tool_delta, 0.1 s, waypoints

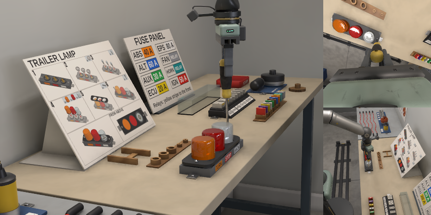R 162 220 1328, 0 100 0, -1 0 100, 31. Camera 425, -1 23 97, 100 4 0

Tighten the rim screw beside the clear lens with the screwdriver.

R500500502500500510492
